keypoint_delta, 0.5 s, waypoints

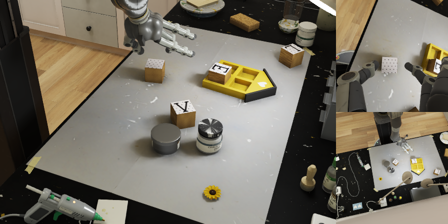R -34 667 1196, 22 85 48, 97 -16 -16, 69, tips 0 -47 176, 30 125 157, 0 45 178, -30 122 159. Base. Camera 782, 1 61 79, 100 -2 0

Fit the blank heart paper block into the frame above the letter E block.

R501560500505499500494501501t500502500i500499500m500499500r500503498 B500500500
